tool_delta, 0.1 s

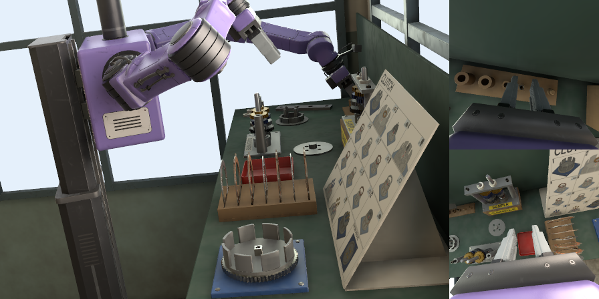R 85 216 1347, 53 85 -5, -9 0 -100, 34. L 362 452 1753, 52 85 -5, -9 0 -100, 28. Base. Camera 1341, -4 30 95, 99 13 0

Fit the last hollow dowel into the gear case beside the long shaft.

R500500500500500500500 L492498510500501500500 B500500500
